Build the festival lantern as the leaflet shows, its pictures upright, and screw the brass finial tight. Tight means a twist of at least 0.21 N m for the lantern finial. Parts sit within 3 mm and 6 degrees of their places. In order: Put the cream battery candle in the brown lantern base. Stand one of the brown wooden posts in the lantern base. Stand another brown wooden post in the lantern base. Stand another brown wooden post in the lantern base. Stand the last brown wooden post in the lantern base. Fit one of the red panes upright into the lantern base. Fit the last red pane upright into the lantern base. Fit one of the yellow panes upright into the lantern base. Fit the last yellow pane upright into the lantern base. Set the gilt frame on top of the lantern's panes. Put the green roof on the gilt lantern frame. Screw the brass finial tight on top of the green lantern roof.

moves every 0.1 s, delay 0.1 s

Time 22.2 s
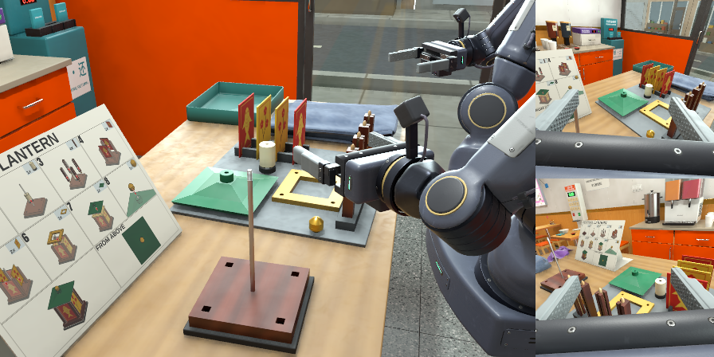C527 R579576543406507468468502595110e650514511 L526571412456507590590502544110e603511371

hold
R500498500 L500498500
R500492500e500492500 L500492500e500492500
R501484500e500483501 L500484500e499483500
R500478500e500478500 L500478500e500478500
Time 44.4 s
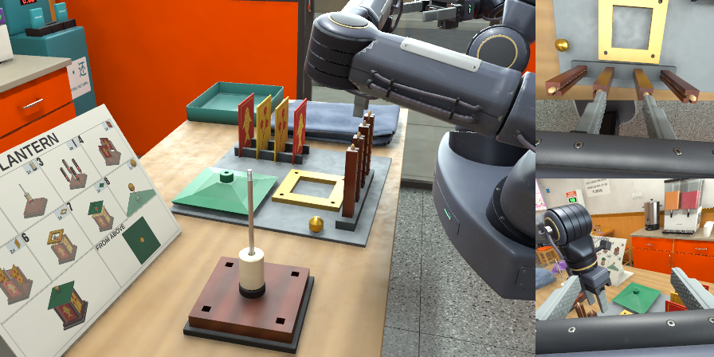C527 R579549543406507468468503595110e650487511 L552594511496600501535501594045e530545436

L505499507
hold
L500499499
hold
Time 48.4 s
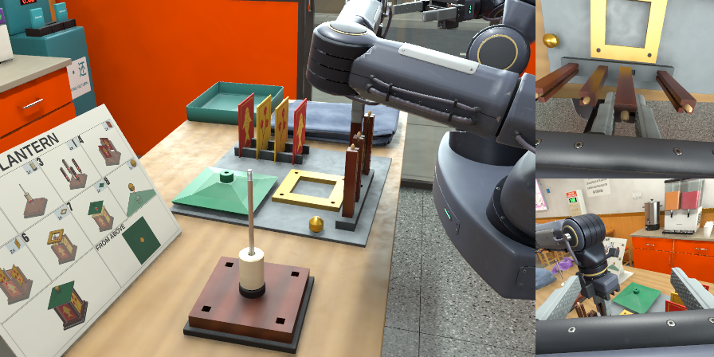C527 R579549543406507468468503595110e650487511 L549598511500600500532500595022e530548437

L455499471e486505467
L456500472500499500500
L455500472
L456500472500499501500
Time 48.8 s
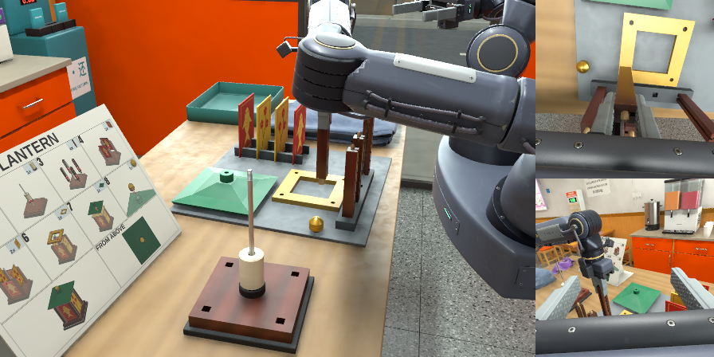C527 R579549543406507468468503595110e650486511 L529598499501600500531500595022e524549423

L456500471
L456500471500499500500
L455499471500498500500e496505479
L456499471
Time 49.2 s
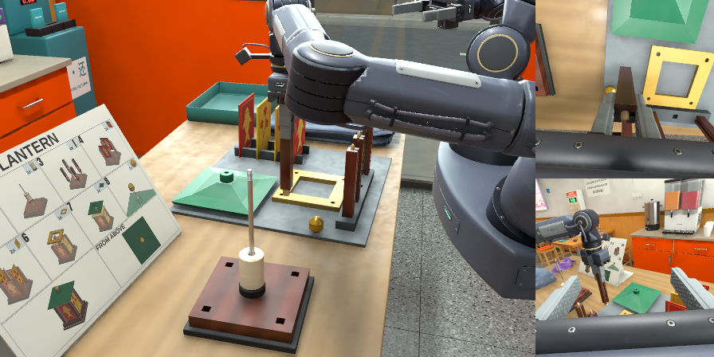C527 R579549543406507468468503595110e649487511 L510598487501600500530500596022e521549411

L459500470
L462499468500499501500
L469499463
L476499457500499500500
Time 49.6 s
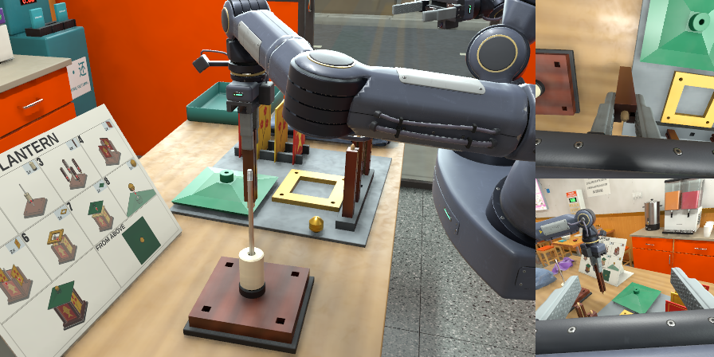C527 R579549543406507468468503595110e650487511 L492599474500600500528500596022e520550403

L484500452500499500500
L489499449e504503458
L491499446500499500500e506503457
L492499447499499500500e509501459
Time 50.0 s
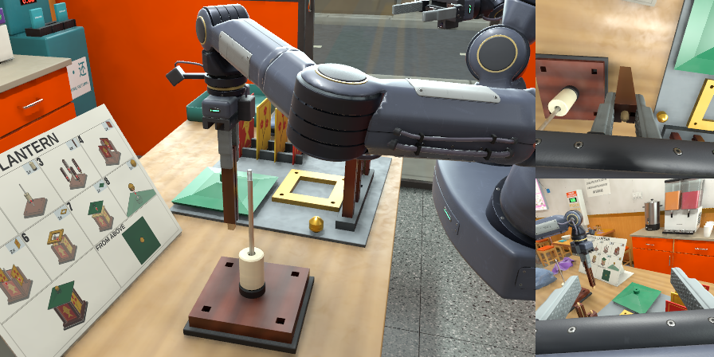C527 R579549543406507468468502595110e650487511 L485599453500600500527500596022e521551387

L493500447499499500500e511500460
L493500448500499500500e512500463
L492500447500498500500e514500464
L492499447e514500468
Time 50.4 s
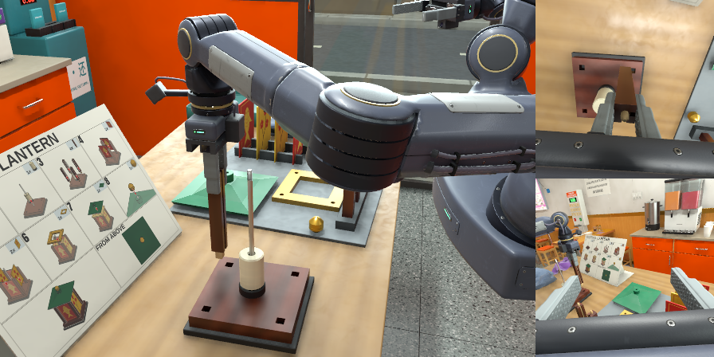C527 R579549543406507468468502595110e649487511 L481599430500600500525500597022e526551369

L493500449
L493503453500499500500
L496510469
L498515486
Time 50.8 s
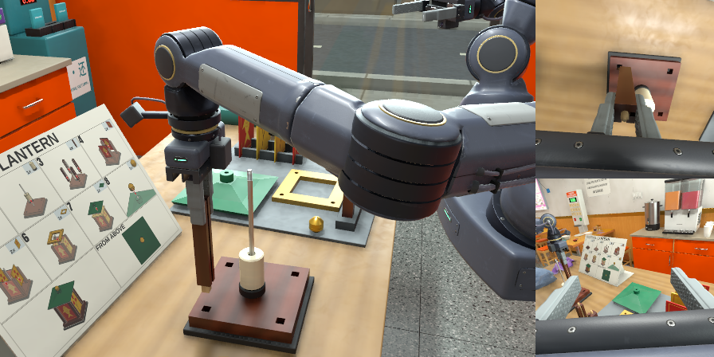C527 R579549543406507468468502595110e650487511 L478600409500600500524500597022e533551356

L500511497
hold
hold
hold
hold
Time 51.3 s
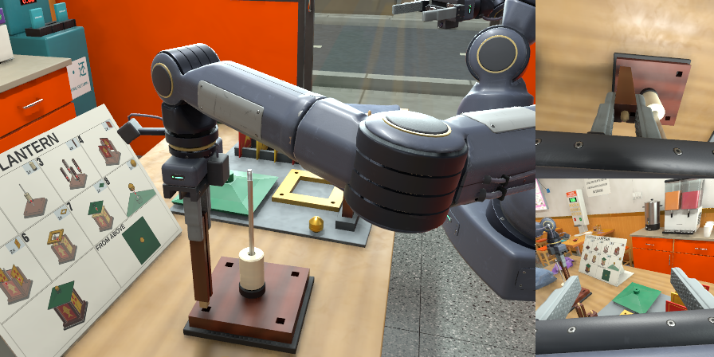C527 R579549543406507468468502595110e650487511 L478604408500600500524500597022e534553354

hold
L502499501
hold
L501499501
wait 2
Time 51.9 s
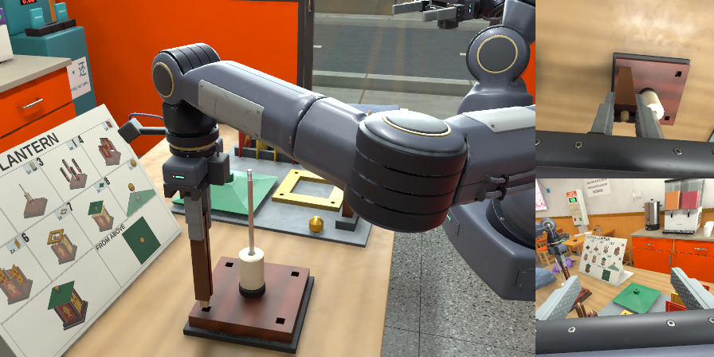C527 R579549543406507468468502595110e650487511 L478604408500600500524500597022e534553354

L501502500
L502505500500500499500
L502506500
L501505500
